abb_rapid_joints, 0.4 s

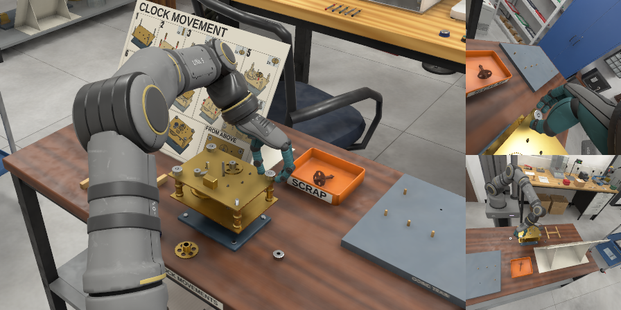R joints -51 41 -30 74 -17 81 110, 505 151 119, 0 -1 -100, 17 -99 1, 23, tips 13 21 105, 20 57 105, 5 57 105. Torso joints 530. Base. Camera -143 -296 702, 63 52 -57, 63 -78 -1
MoveAbsJ [-51.0,40.5,-30.1,74.4,-16.9,80.7,110.0], vmax, fine, tool0;
g_MoveTo 22.9;
Set_thumb [12.8,21.4,104.6];
Set_index [19.7,56.6,105.3];
Set_middle [5.4,57.2,105.3];
Set_torso [530.3];
Set_base [0.0,0.0,0.0];

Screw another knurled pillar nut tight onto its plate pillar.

MoveAbsJ [-53.2,20.6,-27.4,102.7,-33.5,44.6,82.0], vmax, fine, tool0;
g_MoveTo 19.2;
Set_thumb [12.3,24.7,104.7];
Set_index [20.0,54.7,105.2];
Set_middle [5.4,56.2,105.3];
Set_base [-0.1,-0.1,0.0];
